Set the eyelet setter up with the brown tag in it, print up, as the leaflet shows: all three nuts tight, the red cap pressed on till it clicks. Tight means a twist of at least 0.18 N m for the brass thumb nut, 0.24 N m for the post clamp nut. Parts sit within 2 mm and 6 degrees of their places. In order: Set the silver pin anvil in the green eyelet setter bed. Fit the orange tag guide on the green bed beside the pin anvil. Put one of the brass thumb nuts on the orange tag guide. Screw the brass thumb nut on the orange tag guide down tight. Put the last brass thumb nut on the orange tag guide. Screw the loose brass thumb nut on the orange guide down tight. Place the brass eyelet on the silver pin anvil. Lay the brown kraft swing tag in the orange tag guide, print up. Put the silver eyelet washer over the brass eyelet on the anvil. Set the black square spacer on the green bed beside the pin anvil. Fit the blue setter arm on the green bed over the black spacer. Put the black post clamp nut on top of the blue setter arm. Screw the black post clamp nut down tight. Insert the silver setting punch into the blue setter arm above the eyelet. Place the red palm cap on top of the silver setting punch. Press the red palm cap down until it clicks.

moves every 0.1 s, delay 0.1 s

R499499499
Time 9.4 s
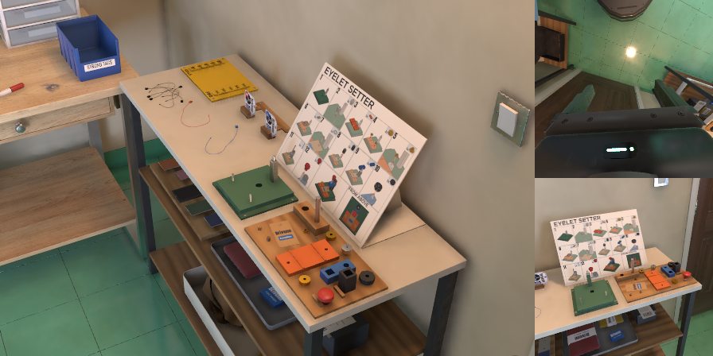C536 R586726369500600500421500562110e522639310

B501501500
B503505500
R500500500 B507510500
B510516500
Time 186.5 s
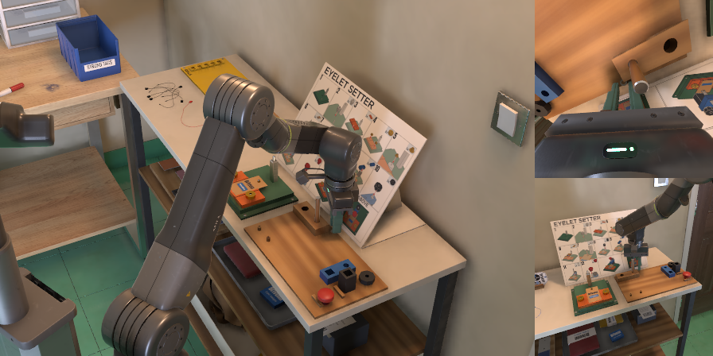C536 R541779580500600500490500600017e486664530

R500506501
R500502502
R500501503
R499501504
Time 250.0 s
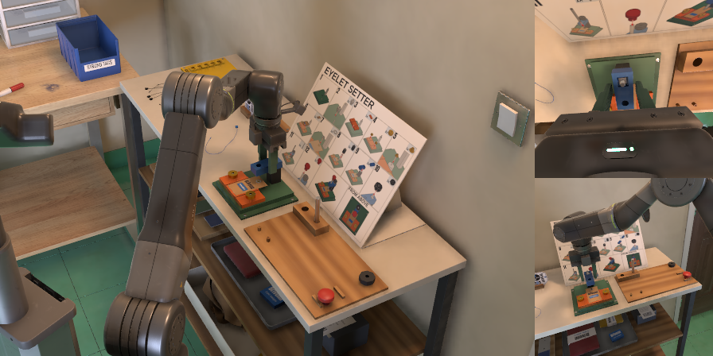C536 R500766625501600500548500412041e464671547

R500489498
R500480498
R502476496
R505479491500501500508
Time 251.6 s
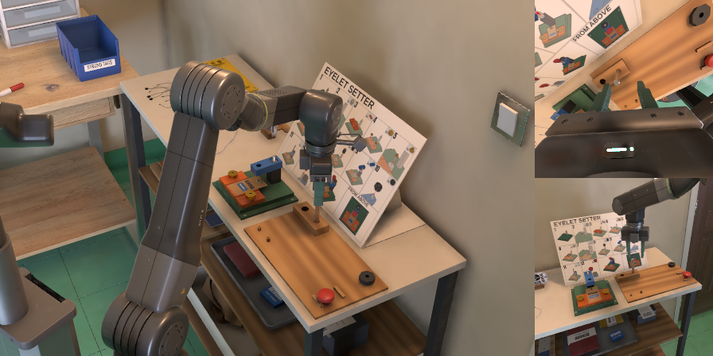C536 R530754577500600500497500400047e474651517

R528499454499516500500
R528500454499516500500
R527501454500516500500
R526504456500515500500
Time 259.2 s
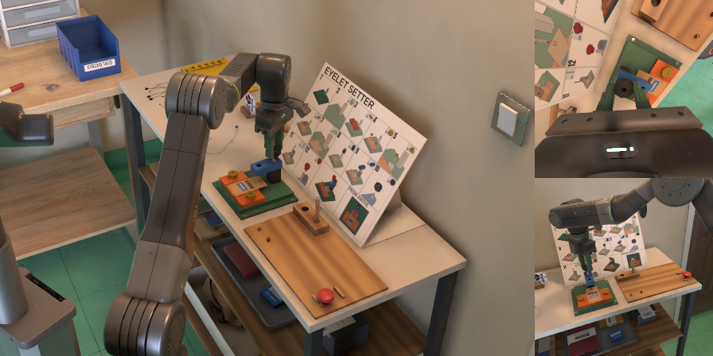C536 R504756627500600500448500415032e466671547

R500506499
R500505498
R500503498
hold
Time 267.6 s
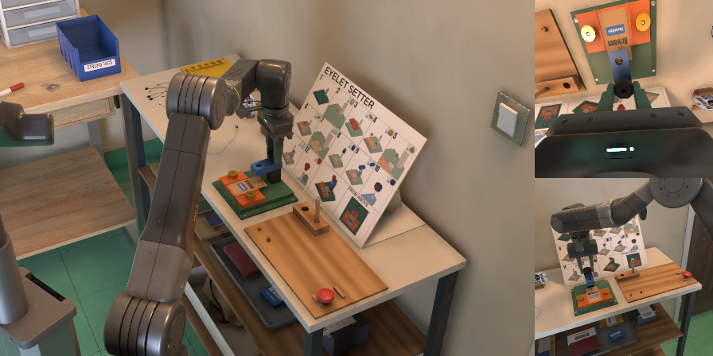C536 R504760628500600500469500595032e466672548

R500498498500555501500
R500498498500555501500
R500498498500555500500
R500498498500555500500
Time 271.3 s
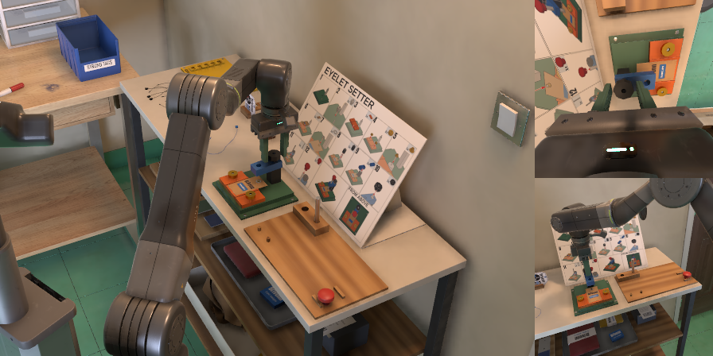C536 R504760627499600500417500444043e466672548

R500499498501445500500
R500499498501445500500
R500499499500445500500
R500499499500445500500
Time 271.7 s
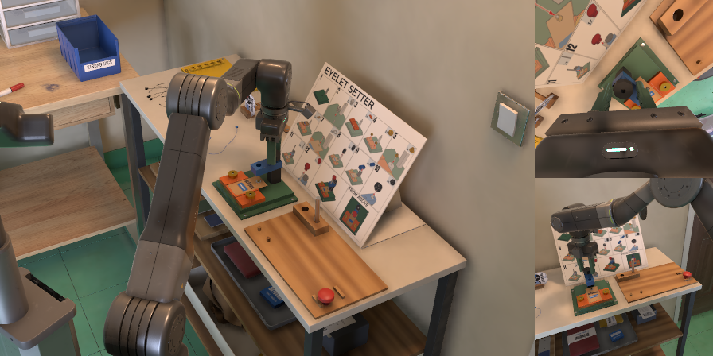C536 R504760627499600500487500401043e466672548

R500499499501447500478
R500499498501454500500
R500499498500464500500
R500499499500481500500
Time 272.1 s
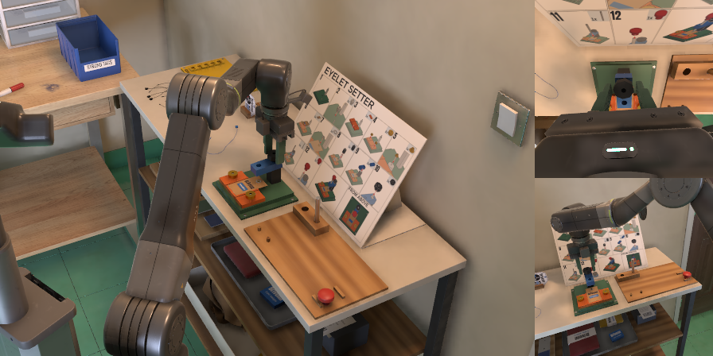C536 R504760627500600500560500420043e466672548

R500499499500498500500
R501499499500515500500
R501499499500529500500
R501499499500542500500
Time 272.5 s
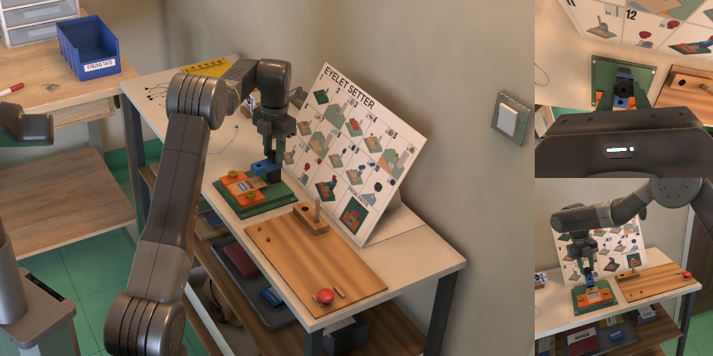C536 R504760627500600500566500425033e466672548

R501499499500551500500
R501499499500555500500
R501499498500556500500
R501499498500556500500
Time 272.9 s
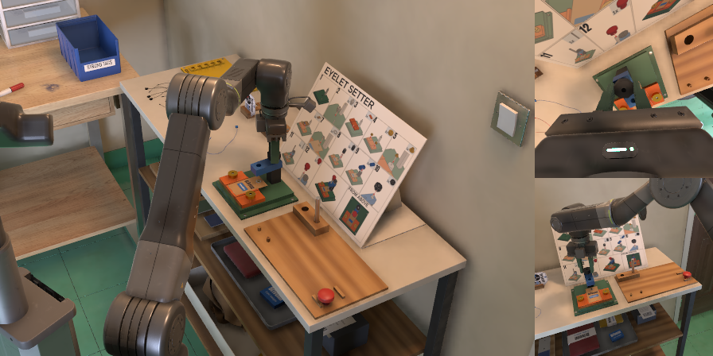C536 R504760628499600500500500400033e466672548

R501499498500556500500
R501499498499556500500
R501499498499556500500
R501499498499556500500
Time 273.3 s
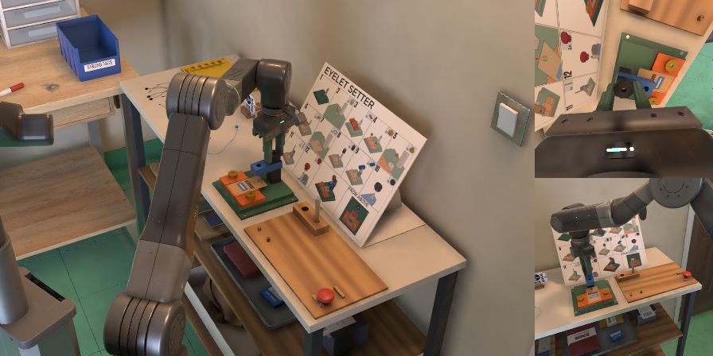C536 R504760628499600500426500433033e466672548

R501499497499555500500
R501499497499555500500
R500499497499556500500
R500498497499556500500
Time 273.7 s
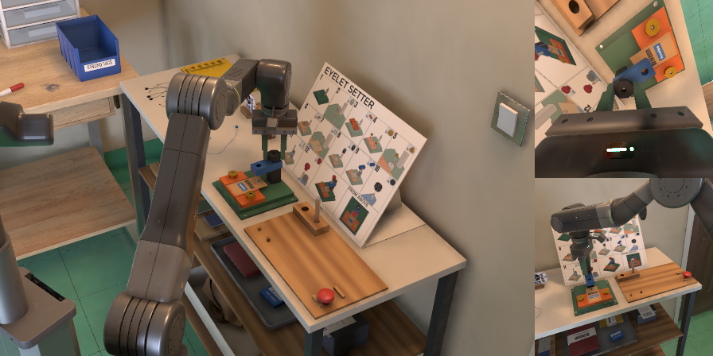C536 R504760628500600500400500510033e466672548

R500498497499556500500
R500498497499556500500
R500498497500555501500
R500498498500555501500
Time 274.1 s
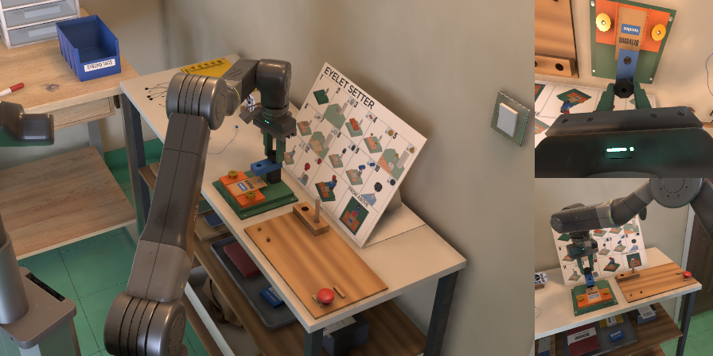C536 R504760628500600500441500581033e466672548

R500498498499556501500
R500498498500556500500
R500498498500555500500
R500498498500555500500
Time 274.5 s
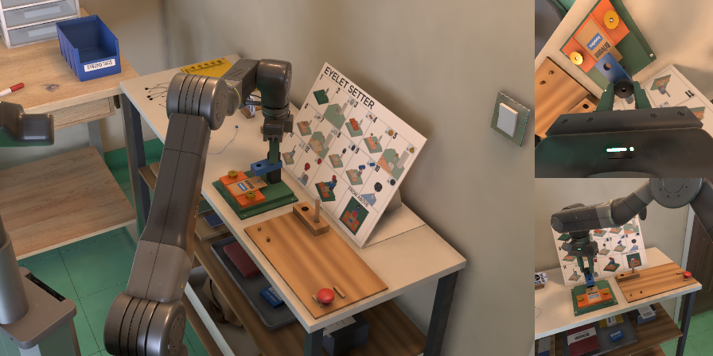C536 R504760628500600500521500598033e466672548

R500498498500555500500
R500498499500555500500
R500498499500553500500
R500498499500546500500
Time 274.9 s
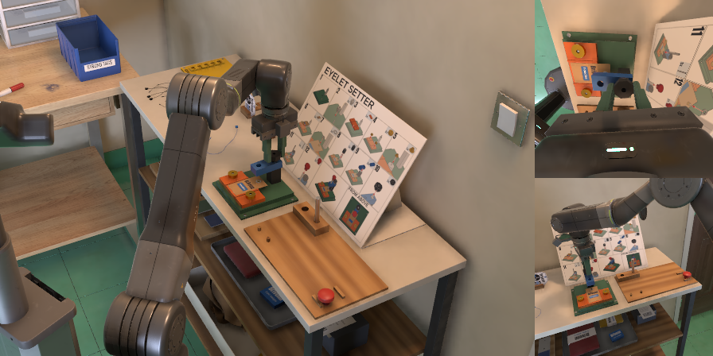C536 R504760627500600500586500550033e466672548

R500498499500536500500
R500498499500521500500
hold
hold
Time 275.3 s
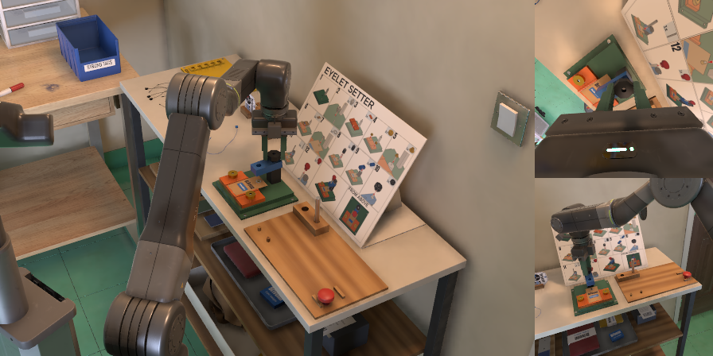C536 R504760627500600500600500499033e466672548

hold
R500498499500501501511
hold
R500498499500499500500
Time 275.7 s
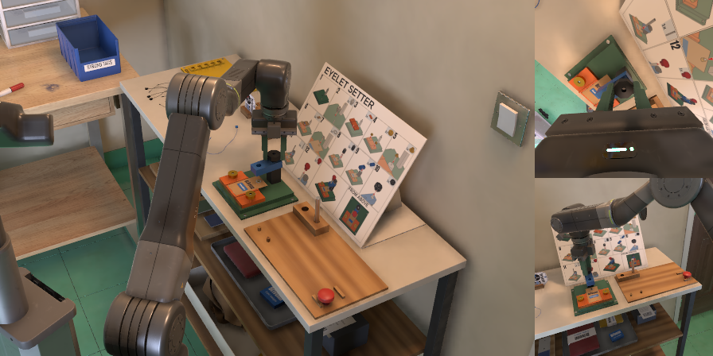C536 R504760627500600500600500497033e466672548

R500498499500495500500
R500499498500483501500
R500500498500470501500
R500499499500458500500
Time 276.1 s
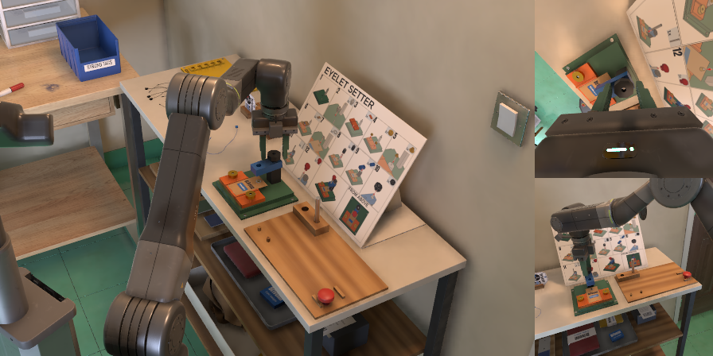C536 R504760627500600500599500516044e466672548

R500499499500449500500
R500499498500446500500
R500499498500445500500
R500499499500445500500
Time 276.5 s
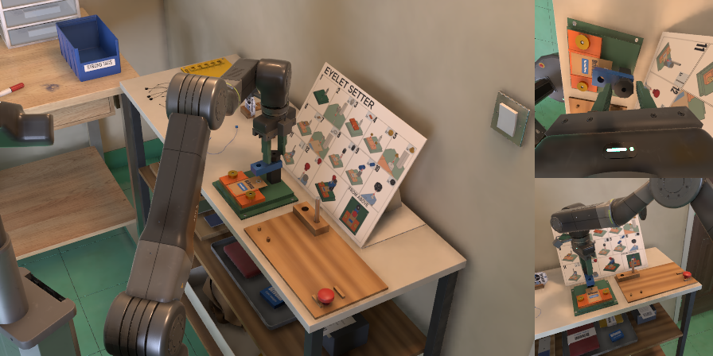C536 R504760627500600500561500579044e466672548

R500499499500445501500
R500500499500445501500
R500499499501445500500
R500499499501445500500
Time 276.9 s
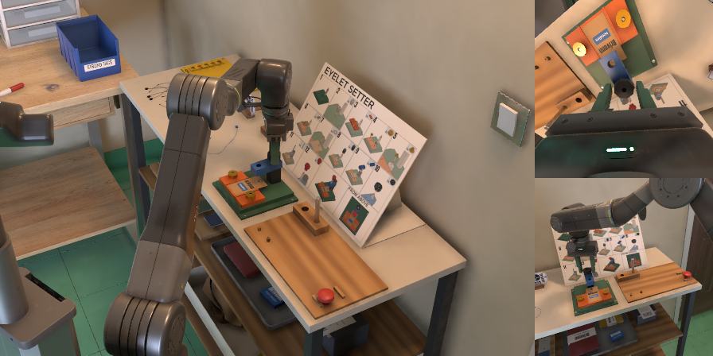C536 R504760628499600500481500598044e466673548

R500499498500445500500
R500499498500446500500
R500499499500446500500
R500499499500445500500
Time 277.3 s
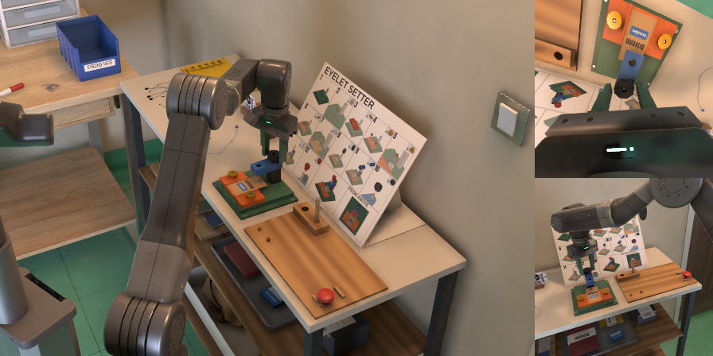C536 R504760627500600500415500553044e466672548

R500499499500445500500
R500499499501445500500
R500499498501445500500
R500499498500445500500
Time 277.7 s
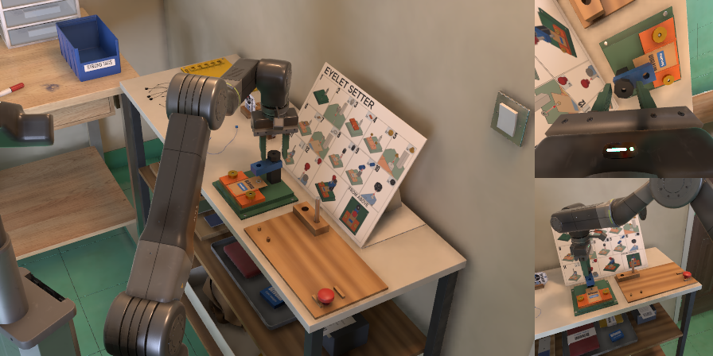C536 R504760628500600500404500472044e466672548

R500499499500445500500
R500499499500445500500
R501499499500445500500
R500499499501445500500
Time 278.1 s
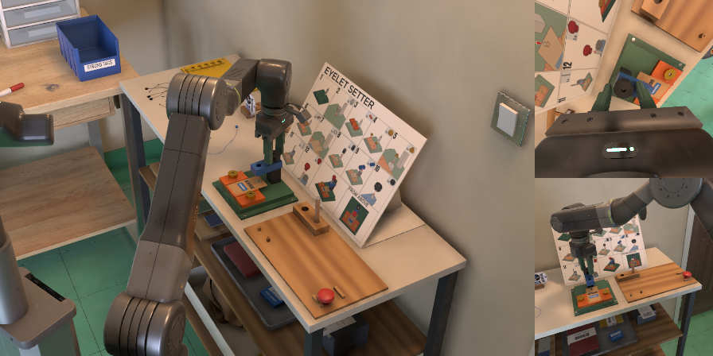C536 R504760627500600500457499410044e466672548

R500499498501445500500
R500499498500445500500
R500499499500447500478
R500499499500454500500
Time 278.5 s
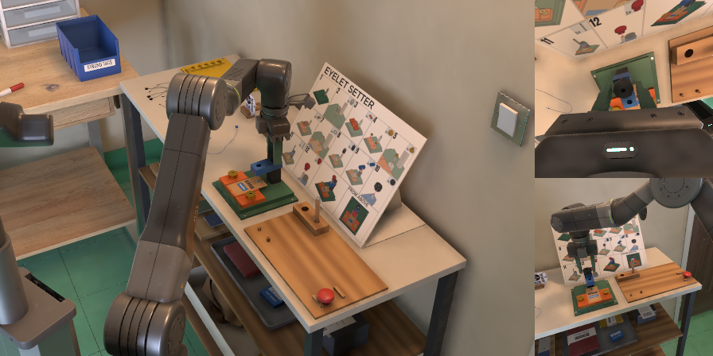C536 R504760627500600500538500407044e466672548

R500499499501464500500
R500499499501481500500
R500499498500498500500
R500499498500515500500
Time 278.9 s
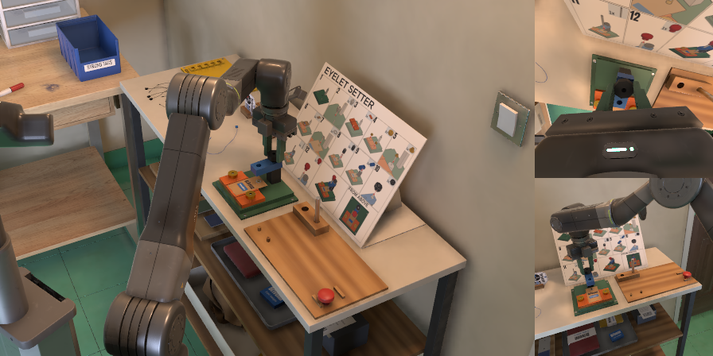C536 R504760628500600500573500431033e466672548

R500499498500529500500
R500499498500542500500
R500499498500551500500
R500499498500555500500
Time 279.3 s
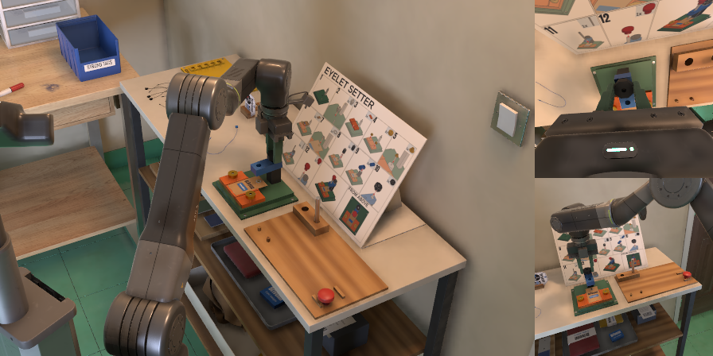C536 R504760628500600500531500405033e466672548

R500499498500555500500
R500499498500555500500
R500499498500555500500
R500499498500555500500
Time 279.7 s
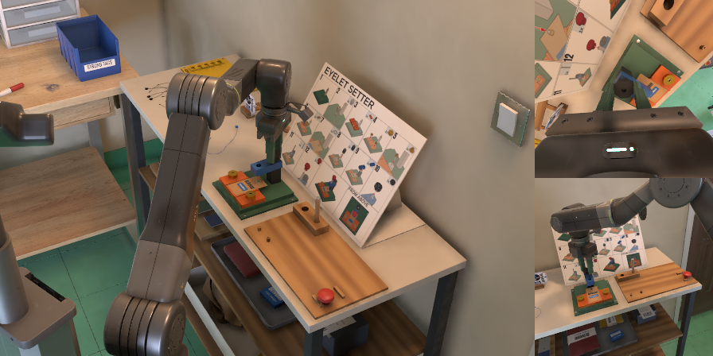C536 R504760628500600500450500413033e466672548

R500499498500555500500
R500499498500556500500
R500499498500556500500
R500499498500555500500
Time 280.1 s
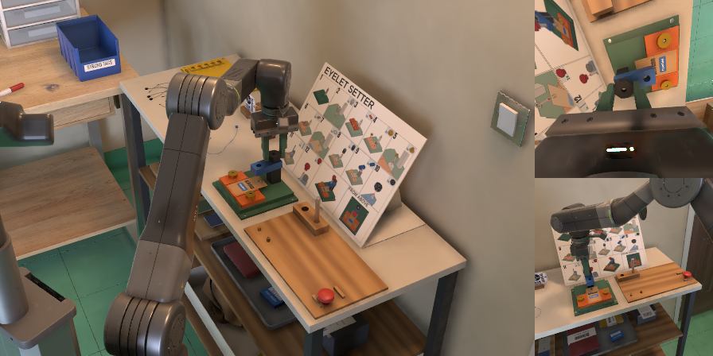C536 R504760628500600500402500479033e466672548

R500499498499555500500
R500499498499555500500
R500499498500555500500
R500498498500555500500
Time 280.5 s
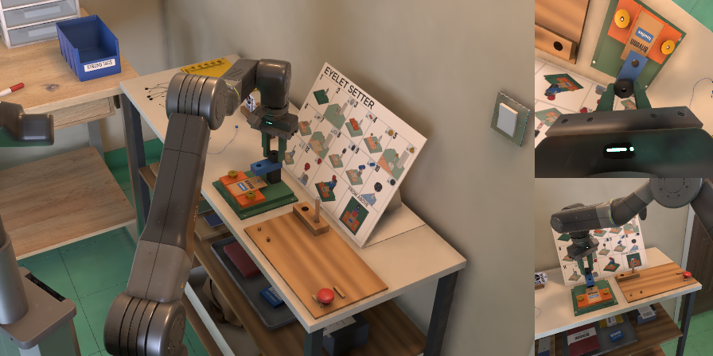C536 R504760628500600500419500559033e466672548

R500498498500555500500
R500498498500555500500
R500498498500555500500
R500498498500555500500
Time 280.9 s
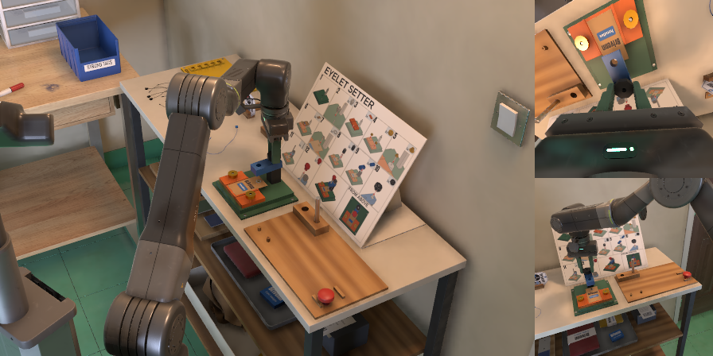C536 R504760628500600500489500599033e466672548

R500498498500555500500
R500498498500555500500
R500498498500555500500
R500498498500555500500
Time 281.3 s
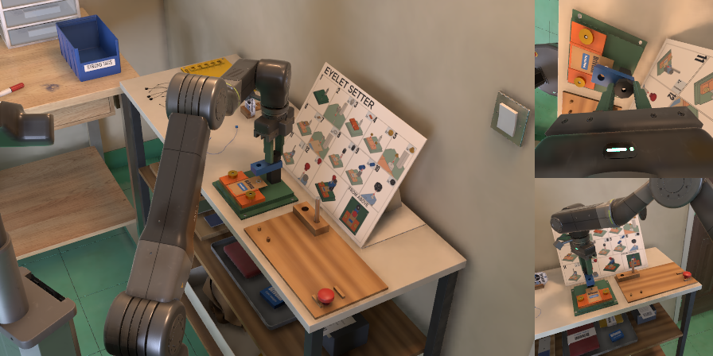C536 R504760628500600500567500575033e466672548

R500498498500553500500
R500498498500546500500
R500498498500536500500
R500498498500521500500
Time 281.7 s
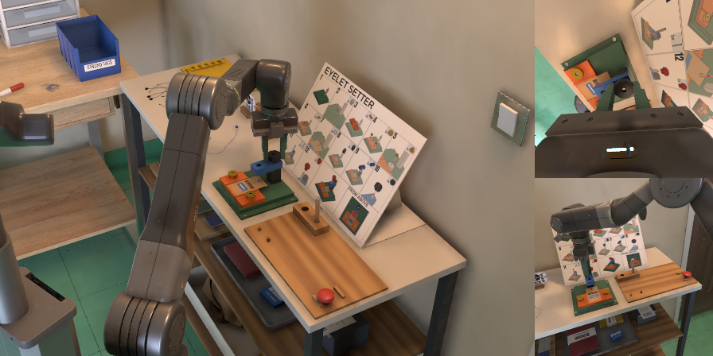C536 R504760628500600500599500510033e466672548

hold
hold
hold
R500498498500501500511
hold
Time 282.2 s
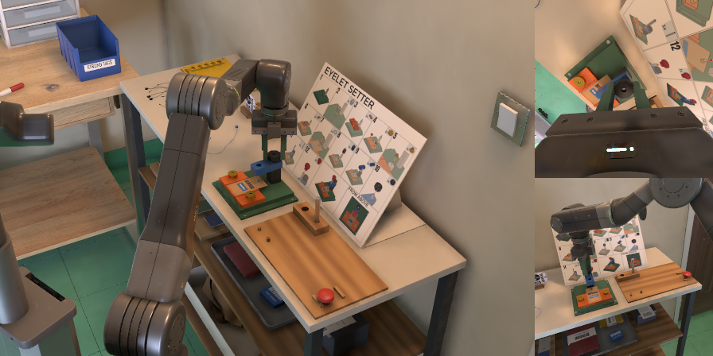C536 R504760628500600500600500498033e466672548

R500498498500499500500
R500498498500494500500
R500498499500482500500
R501499499500470500500
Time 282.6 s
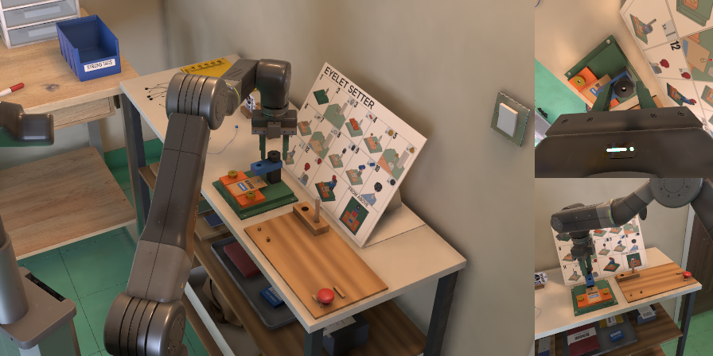C536 R504760627500600500600500500044e466672548

R500500499500458501500
R500499499500449501500
R500499499501446500500
R500499498501445500500
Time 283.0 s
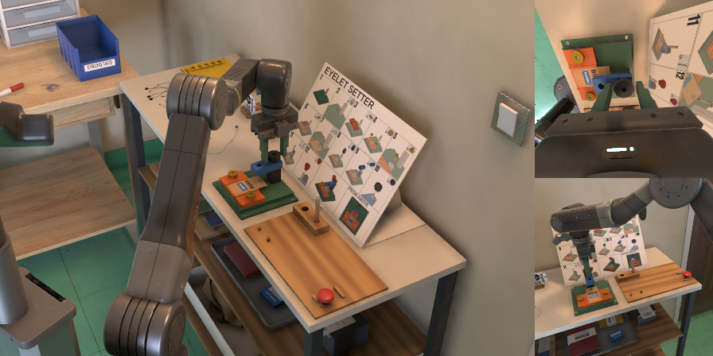C536 R504760627499600500582501557044e466673548

R500499498500445500500
R500499499500445500500
R500499499500445500500
R500499499500445500500
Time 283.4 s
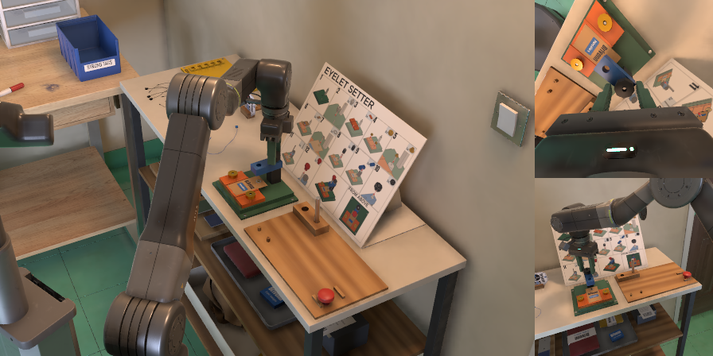C536 R504760627500600500513500599044e466672548

R500499499500445500500
R500499499500445500500
R500499499500445500500
R500499499500445500500
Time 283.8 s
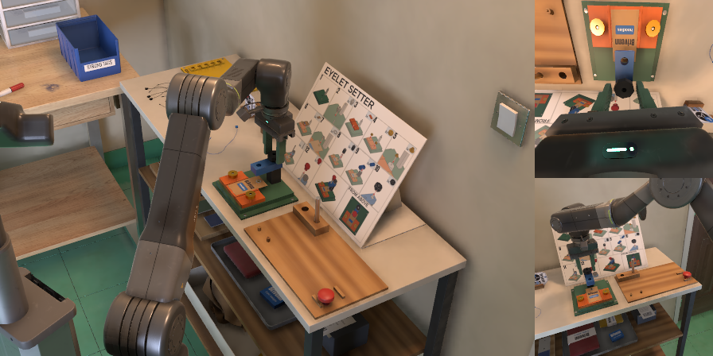C536 R504760627500600500435500576044e466672548

R500499498500446501500
R500499498500446501500
R501499499501445500500
R500499499501445500500
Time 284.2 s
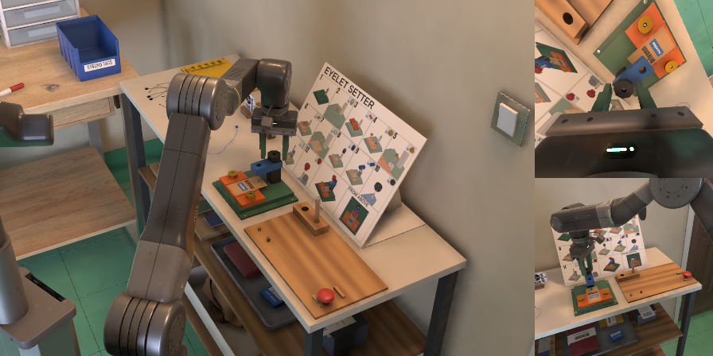C536 R504760627499600499400499503044e466672548

R500499498500445500500
R500499499500445500500
R500499499500445500500
R500499499501445500500
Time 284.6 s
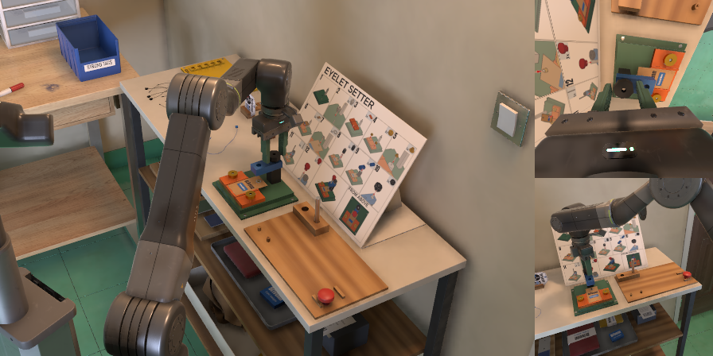C536 R504760627500600500431499428044e466672548

R500499498501445500500
R500499498500445500500
R500499499500445500500
R500499499500447500478
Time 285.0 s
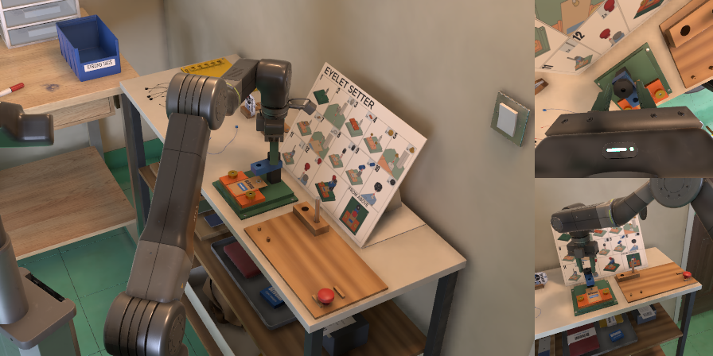C536 R504760627500600500508500400044e466672548

R500499499501454500500
R500499499501464500500
R500499498500481500500
R500499498500499500500
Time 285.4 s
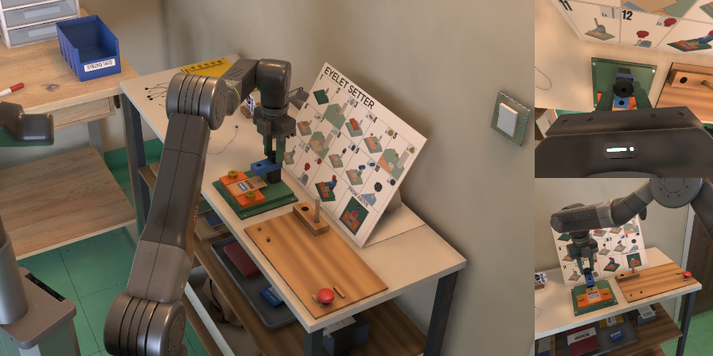C536 R504760628500600500570500428034e466672548

R500499498500520500500
R500499498500538500500
R500499498500549500500
R500499498500554500500
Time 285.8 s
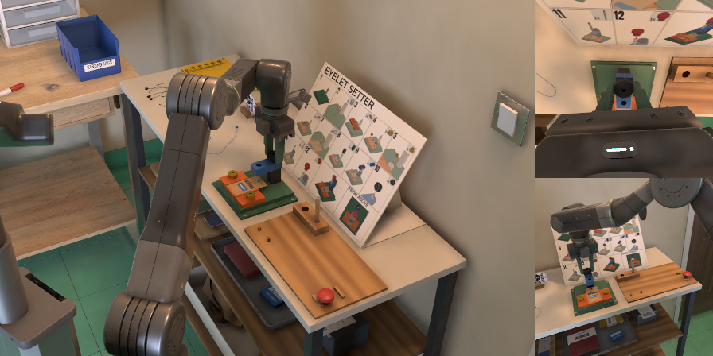C536 R504760628500600500550500413034e466672548

R500499498500555500500
R500499498500556500500
R500499498500556500500
R500499498500555500500
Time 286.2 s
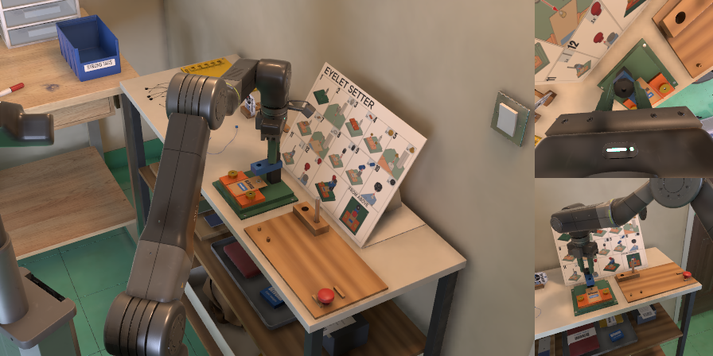C536 R504760628500600500470500405034e466672548

R500499498500555500500
R500499498500556500500
R500499498500556500500
R500499498500555500500
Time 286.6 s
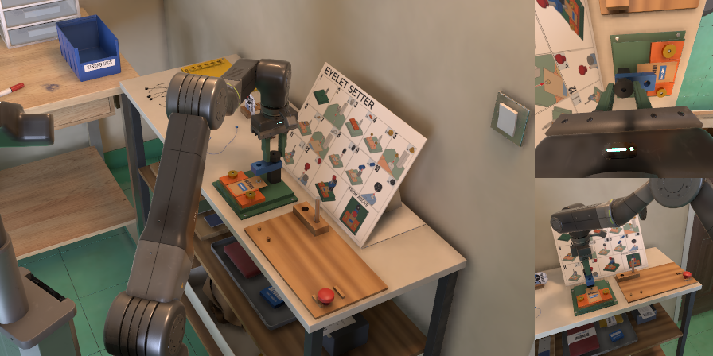C536 R504760628500600500409500459034e466672548

R500499498500555500500
R500498498500555500500
R500498498500555500500
R500498498500556500500
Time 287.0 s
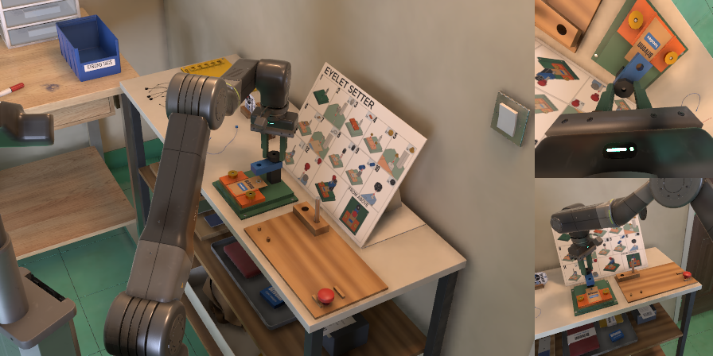C536 R504760628500600500408500539034e466672548

R500498498500556501500
R500498498500555501500
R500498498500555500500
R500498498500554500500
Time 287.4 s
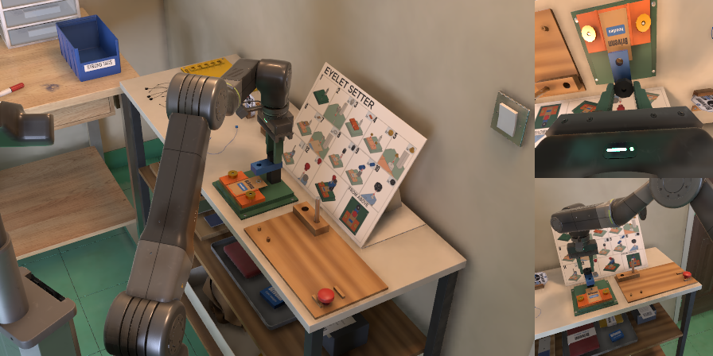C536 R504760628500600500468500595034e466672548

R500498498500551500500
R500498498500545500500
R500498498500528500500
hold
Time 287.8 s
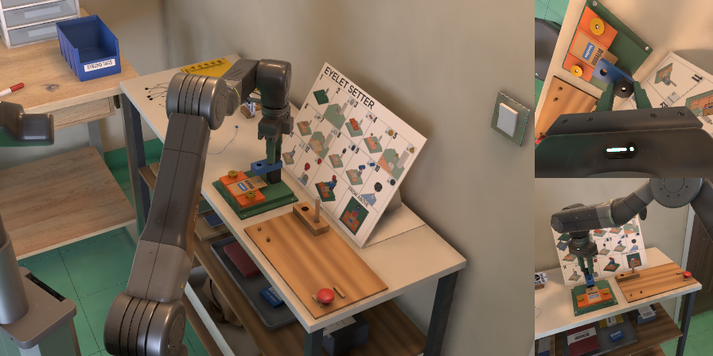C536 R504760628500600500542500591034e466672548

hold
hold
R500498498500501500510
R500498498500501500508
hold
